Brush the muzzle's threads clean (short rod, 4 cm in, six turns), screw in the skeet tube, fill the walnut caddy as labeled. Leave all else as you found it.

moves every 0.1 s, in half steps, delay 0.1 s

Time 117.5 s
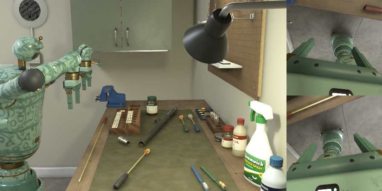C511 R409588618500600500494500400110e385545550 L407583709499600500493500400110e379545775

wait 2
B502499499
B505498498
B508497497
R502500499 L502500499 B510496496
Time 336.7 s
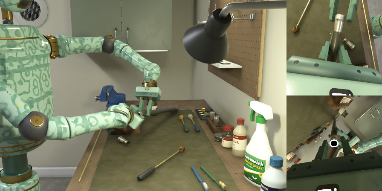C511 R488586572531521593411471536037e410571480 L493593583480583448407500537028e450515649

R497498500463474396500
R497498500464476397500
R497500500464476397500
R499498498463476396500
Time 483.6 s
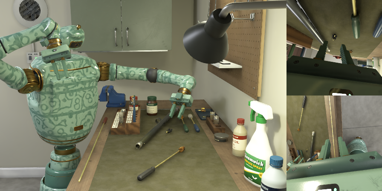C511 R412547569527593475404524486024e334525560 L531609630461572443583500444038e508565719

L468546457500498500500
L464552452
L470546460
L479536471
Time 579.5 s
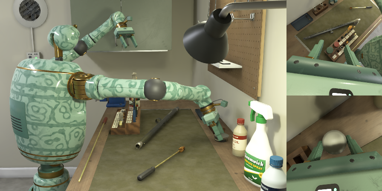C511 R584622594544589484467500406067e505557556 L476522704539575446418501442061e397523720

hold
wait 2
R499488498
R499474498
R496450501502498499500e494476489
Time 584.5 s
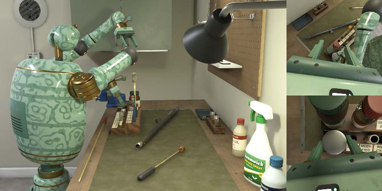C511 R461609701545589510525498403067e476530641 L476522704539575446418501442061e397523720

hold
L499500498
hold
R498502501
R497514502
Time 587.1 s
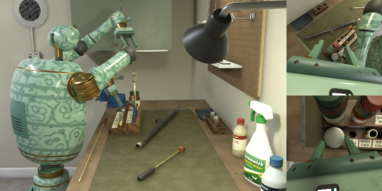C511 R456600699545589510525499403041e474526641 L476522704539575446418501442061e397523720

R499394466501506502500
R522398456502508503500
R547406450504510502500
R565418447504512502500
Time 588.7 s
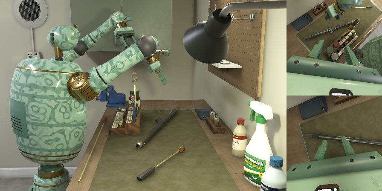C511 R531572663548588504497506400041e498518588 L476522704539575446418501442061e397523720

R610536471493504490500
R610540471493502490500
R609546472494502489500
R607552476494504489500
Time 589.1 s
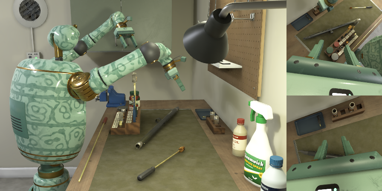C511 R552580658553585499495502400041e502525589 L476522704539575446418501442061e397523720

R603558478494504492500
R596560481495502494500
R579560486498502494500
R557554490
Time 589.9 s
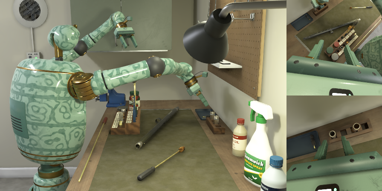C511 R577597654557582496493500400041e506539596 L476522704539575446418501442061e397523720

R503504500
R517528502
R528550504
R534558502
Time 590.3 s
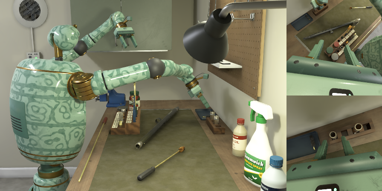C511 R580603654557582495493500400041e507543599 L476522704539575446418501442061e397523720

R532550499
R523534498
R515520496
R509512498
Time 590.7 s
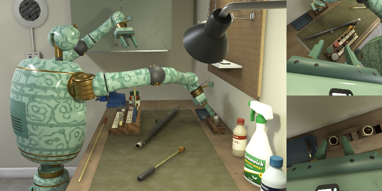C511 R586611654557582496493500400041e507551604 L476522704539575446418501442061e397523720

R506508498
hold
R500500500
R498498501500502500460
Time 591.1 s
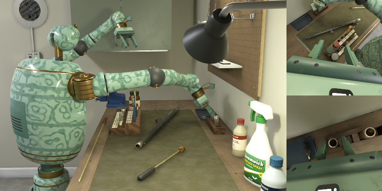C511 R587612654557582496493500400041e507552604 L476522704539575446418501442061e397523720

hold
hold
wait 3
R499488498
R499474498
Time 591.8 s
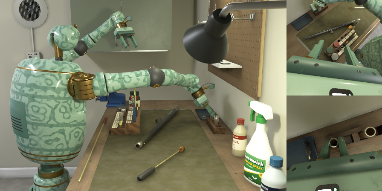C511 R586612654557582495492500400024e507551605 L476523704539575446418501442061e397523720

R497450500
R491430502
R464416505501498502500
R434412509502496506500
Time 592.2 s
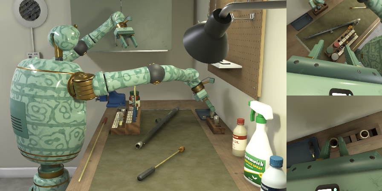C511 R585601655557582495492500400024e506543601 L476522704539575446418501442061e397523720

R414414512501496512500
R404422514503494518500
R396432517502490523500
R390436519504488529500
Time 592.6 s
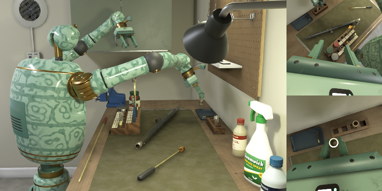C511 R566583657549587499497501400024e504529593 L476522704539575446418501442061e397523720

R385440523505486534500
R383444524506484535500
R381448528506484535500
R381452528505484534500
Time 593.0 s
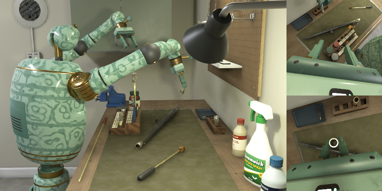C511 R542571661528596506507505400024e501522590 L476522704539575446418501442061e397523720

R380456529503488528500
R380462529503492518500
R381468531502498506500
R382472533499502496500
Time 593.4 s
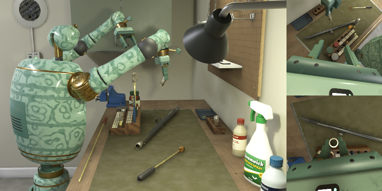C511 R517562667511599510513508401024e497516590 L476522704539575446418501442061e397523720

R385482536495508484500
R389492538495512476500
R390506539496514471500
R396520537495516466500
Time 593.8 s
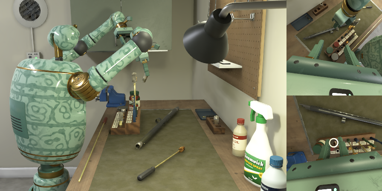C511 R492559674526596506507504400024e489508601 L476522704539575446418501442061e397523720

R403540537495516466500
R413558537496514471500
R429580532498512477500
R445596526499510481500
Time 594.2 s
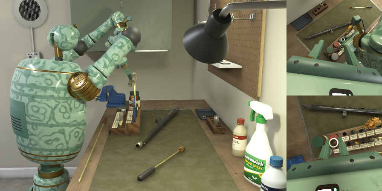C511 R472570682548587498496500400024e477507621 L476522704539575446418501442061e397523720

R463606517498506487500
R478610511498504491500
R489600506e506560548
R496580501e511552532
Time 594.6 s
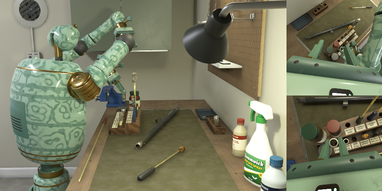C511 R465593685557582495492499400024e473518636 L476522704539575446418501442061e397523720

R499546498500500500500e508532517
R499514498
hold
hold
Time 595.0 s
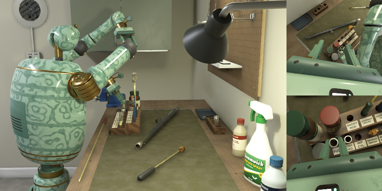C511 R465602685557582495492500400024e474522638 L476522704539575446418501442061e397523720

R500510500
R503522500
R503524500
R500518500
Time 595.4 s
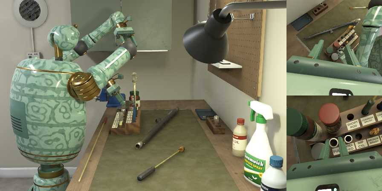C511 R465605685556582495491499400024e475524639 L476522704539575446418501442061e397523720

R499510498
hold
hold
R499512498
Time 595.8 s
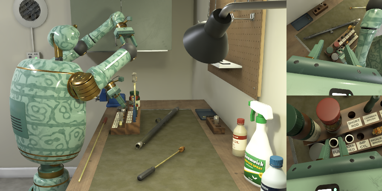C511 R465607685556582495492500400024e475525639 L476522704539575446418501442061e397523720

R499526498
R498526501
R498518501
R500508500
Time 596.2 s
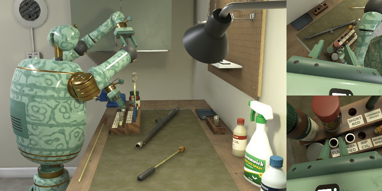C511 R465611685556582495492499400024e475528641 L476523704539575446418501442061e397523720

R499502498500500500510
R499500498500500500509
hold
hold
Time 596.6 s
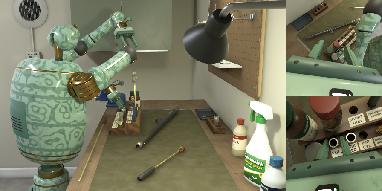C511 R465612685556582495492500400033e475529641 L476522704539575446418501442061e397523720

hold
hold
hold
hold
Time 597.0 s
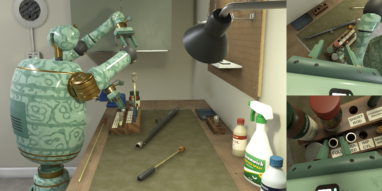C511 R465612685556582495492499400033e475529641 L476522704539575446418501442061e397523720

R493490500
R486478501
R477466502
R473452500500500500509
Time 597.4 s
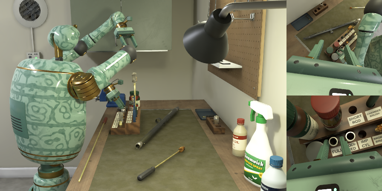C511 R463608686556582495492500400033e473526641 L476522704539575446418501442061e397523720

R484426495501502502500
R502404489502504503500
R532400479503506508500
R558406474504506512500
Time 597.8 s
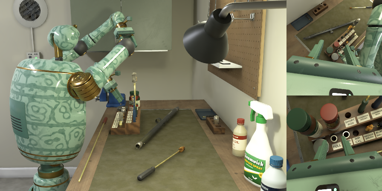C511 R463590683554584495489501401042e474515633 L476522704539575446418501442061e397523720

R576416471506504518500
R583426468508504521500
R587436466511504524500
R591442465512504526500
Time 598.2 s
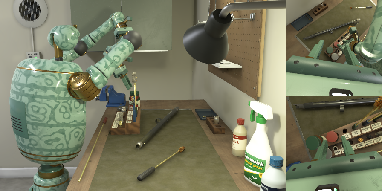C511 R479575678542591498486504401042e486510611 L476522704539575446418501442061e397523720

R595450464512504526500
R600456463513504525500
R600462463513506520500
R605468460509510516500
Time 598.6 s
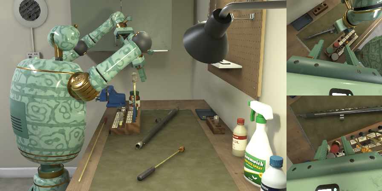C511 R502564670521598507481511402042e495514594 L476522704539575446418501442061e397523720

R608476457504514505500
R609484456499516498500
R613494454493518490500
R617504450487520482500
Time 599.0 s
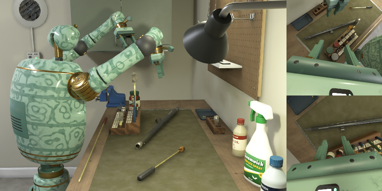C511 R527560661521598505470511405042e497516589 L476522704539575446418501442061e397523720

R615514450482520476500
R612524449478522474500
R607538450478520474500e515528526
R601550452478518474500e522544523
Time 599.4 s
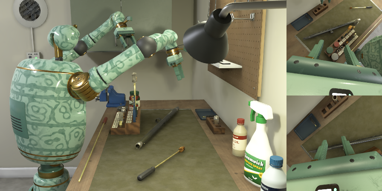C511 R549564652534593490459505409042e499519593 L476522704539575446418501442061e397523720

R593564454481518477500e524552522
R582574456483516480500e523558518
R572588459485514484500e525566517
R559594466489510488500
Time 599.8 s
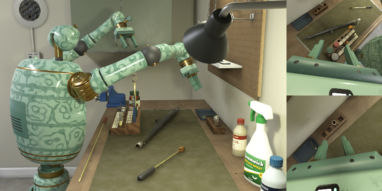C511 R569579642545585473448501415042e504532597 L476522704539575446418501442061e397523720

R541588475494508492500
R527576483496506495500
R512542493
R503514500
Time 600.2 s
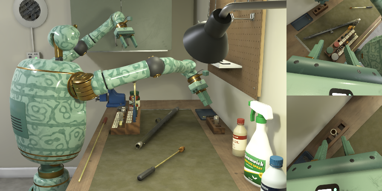C511 R578597637546582467443499418042e506541599 L476523704539575446418501442061e397523720

hold
hold
hold
hold
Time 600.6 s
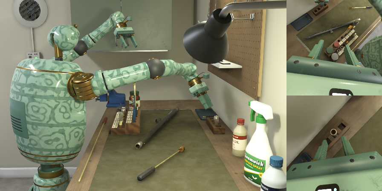C511 R577597637547582467443499418042e506541599 L476522704539575446418501442061e397523720

hold
R498498501
hold
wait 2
R515524486
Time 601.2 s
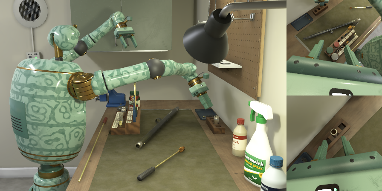C511 R577597638547582467443499418042e506541599 L476522704539575446418501442061e397523720

R529552476
R534560472
R529550476
R520534483
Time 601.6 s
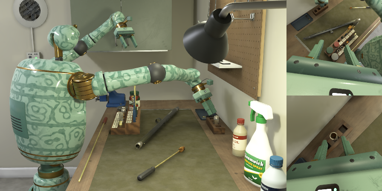C511 R584608633546582467443499418042e508550600 L476523704539575446418501442061e397523720

R512522489
R508514494
R505508496
R502502499
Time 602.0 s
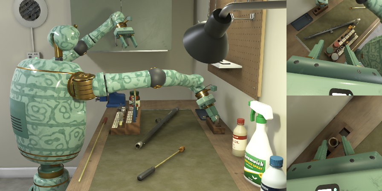C511 R586612631547582467443499418042e508553601 L476522704539575446418501442061e397523720

hold
R499498498499500498460
hold
hold
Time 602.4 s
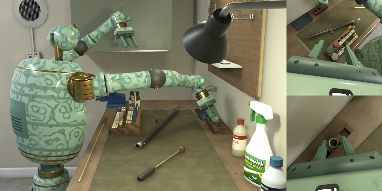C511 R587612631547582467443499418024e508553601 L476522704539575446418501442061e397523720

hold
hold
hold
R500488500
R500474500
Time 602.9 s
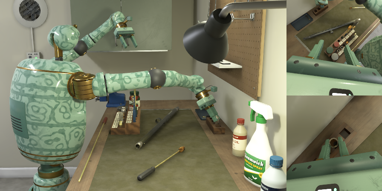C511 R587611631547582467443499418024e508553601 L476523704539575446418501442061e397523720

R497454500
R492436499501500502500
R470420493502496503500
R441416484502490503500
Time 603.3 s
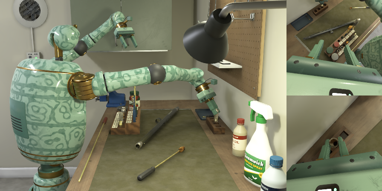C511 R582597630547583469446500416024e508544596 L476523704539575446418501442061e397523720

R419422481505486506500
R406432480508484511500
R400438482511480514500
R394442484511478519500
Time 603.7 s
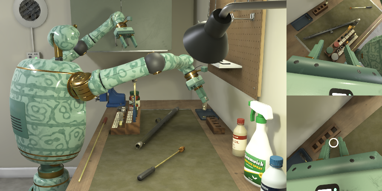C511 R566584626545587479456502410024e505531574 L476522704539575446418501442061e397523720

R390446487514474522500
R390450489515470526500e482510422
R387452492516468528500
R385456493516466528500
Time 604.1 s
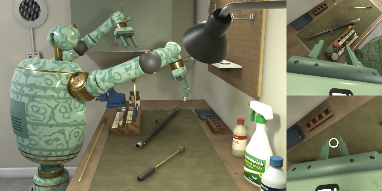C511 R542573623532595497475505403024e500531557 L476522704539575446418501442061e397523720

R380456497514466529500
R379456498513466528500e488512467
R381460501508470521500e492512476
R381464504505474514500e492500486
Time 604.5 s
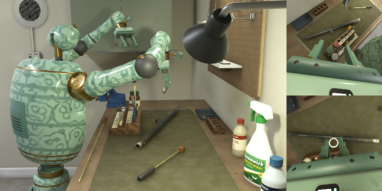C511 R517564622514598511498511401024e498534548 L476522704539575446418501442061e397523720

R382468508502480506500
R382474513499484498500
R385480520494490489500e505470534
R390488529494496482500e506454555
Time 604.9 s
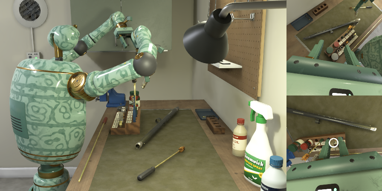C511 R489558625517598511510509401024e497529551 L476522703539575446418501442061e397523720

R397502542492500476500
R402512553494504472500
R416528565496506471500
R432544576496504471500
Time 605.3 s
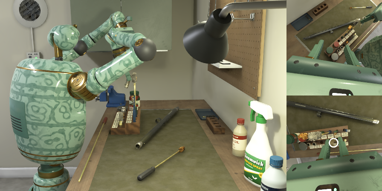C511 R470562636539592506508503400024e496514573 L476522704539575446418501442061e397523720

R451560581497504475500
R466570585499502478500e470484647
R481578581500500480500
R494586576501500484500
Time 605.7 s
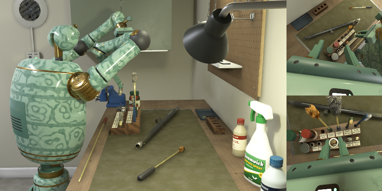C511 R464578653554584503506500400024e489510605 L476522704539575446418501442061e397523720

R503594568502498489500
R507600557501496492500
R505594536
R499578516502496499500
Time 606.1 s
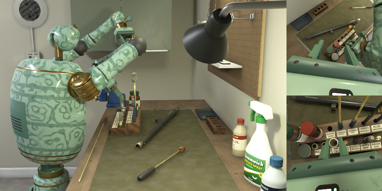C511 R465598663558582504508500400024e487519623 L476523704539575446418501442061e397523720

R498546504
hold
hold
hold
R499510498
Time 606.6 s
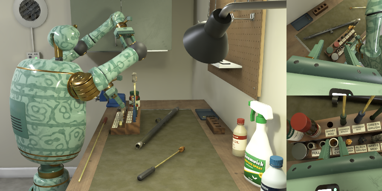C511 R465602664558582505509500400024e487523625 L476522704539575446418501442061e397523720

R500522497
R502524499
R500520500
hold
